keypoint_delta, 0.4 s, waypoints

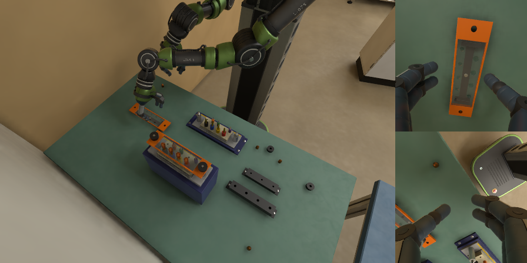R -116 636 716, 0 100 0, 90 0 43, 30, tips 0 -24 146, 12 23 147, -12 23 147. L -206 699 542, 4 100 3, -55 5 -84, 66, tips 0 42 146, 12 -41 147, -12 -41 146. Base. Camera 763, -1 85 53, 100 2 0

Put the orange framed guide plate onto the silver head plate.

R500500500496500498504500502t500499500i500500500m500501500 L476523506493498499496502497t500500500i500499500m500500500 B500500500
